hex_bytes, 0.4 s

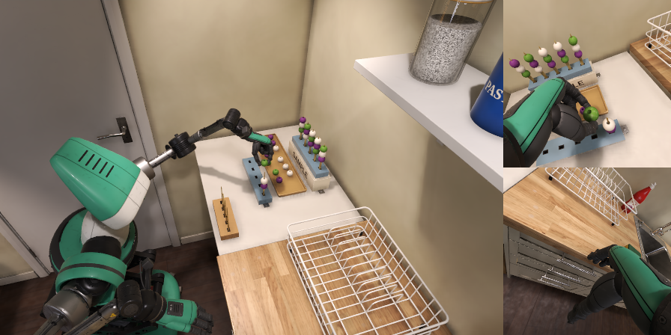R -172 896 354, 0 100 0, 100 0 8, 96, tips 15 -12 123, 21 106 124, 4 106 125, -13 107 122, -28 104 102. L 55 832 952, 12 94 -31, -94 0 -35, 13, tips 15 -26 124, 15 -64 126, 7 -45 64, -10 -42 57, -22 -42 52. Base. Camera 988, 0 67 74, 100 0 0

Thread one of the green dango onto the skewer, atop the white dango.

8008008008008008000008008008008008008008008008008008008008008008008AA84685E800800800FFF800800800800800800800800800800800800800800800800800800
